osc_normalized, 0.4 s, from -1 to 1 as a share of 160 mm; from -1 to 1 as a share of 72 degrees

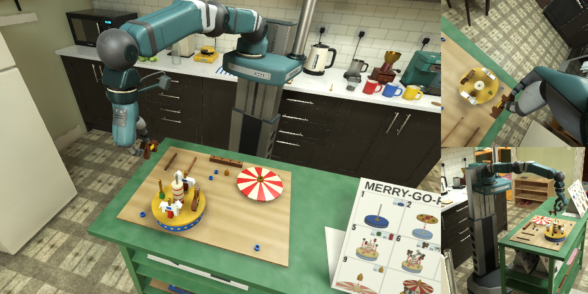R 738 80 1178, -47 -19 -86, 82 27 -51, 7, tips 15 31 124, 16 61 125, 6 45 62. Base. Camera 1016 509 1543, -67 -44 -60, -58 81 5

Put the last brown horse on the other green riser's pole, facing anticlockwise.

[0.000, 0.002, -0.250, 0.000, 0.000, 0.000, 1.00, 0.000, 0.000, 0.000, 0.000, 0.000, 0.000, 0.000, 0.000, 0.000, 0.000, 0.000, 0.000]
